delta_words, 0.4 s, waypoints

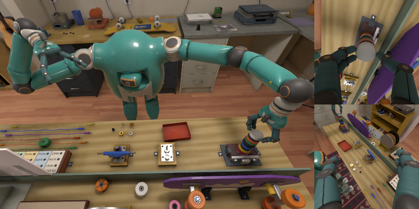R -373 328 489, 66 53 -53, -57 -10 -81, 126, tips 0 -75 146, 12 74 147, -12 74 147. L 388 537 312, 0 100 1, 31 0 -95, 45, tips 0 31 145, 12 -31 147, -12 -31 147. Base. Camera 1543, -3 74 67, 100 4 0

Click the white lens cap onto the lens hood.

R right 0 L left 61 up 40 near 11 tipnear 12 tipright 1 open 34t500518500i500483500m500483500 B500500500
